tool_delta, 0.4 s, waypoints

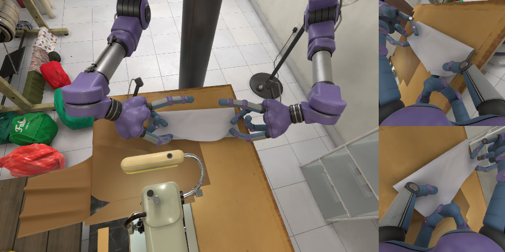R -33 585 305, 73 68 7, 31 -23 -92, 37, tips 0 -27 178, 140 0 161, 0 30 179, 26 0 114. L 213 586 333, -79 61 9, 12 2 99, 18, tips 0 16 178, 140 0 160, 0 -22 180, 26 0 113. Camera 1374, 7 87 48, 100 -8 0

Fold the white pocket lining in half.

Rt500500500i500500500m500500500r500500500 L500500500500500500520t500511500i500500501m500492499r500500500
